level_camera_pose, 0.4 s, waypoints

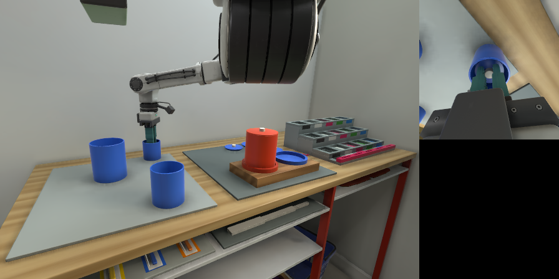R -227 239 830, 0 100 0, 8 0 100, 15. Base. Camera 316, 0 26 96, 100 -2 0
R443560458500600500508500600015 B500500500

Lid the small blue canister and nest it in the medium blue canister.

R443560458500600500509500600030
